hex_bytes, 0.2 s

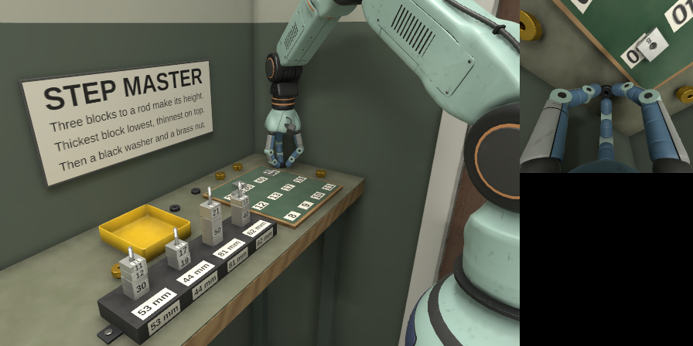R 59 349 925, 0 100 0, -94 0 35, 18, tips 0 -18 146, 15 9 146, -14 8 146. Base. Camera 354, 0 38 92, 100 1 0

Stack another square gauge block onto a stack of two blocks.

7A195F801800800800D8D8007EA80C8188078017EC80E804800800800
